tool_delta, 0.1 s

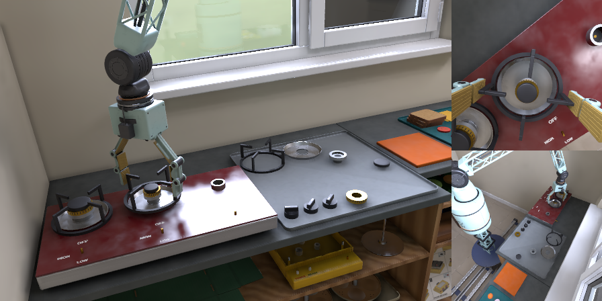R -246 539 939, 0 100 0, 89 0 -46, 163. Base. Camera 1409, -3 43 90, 100 7 0

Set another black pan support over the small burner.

R500500504500500500492 B500500500
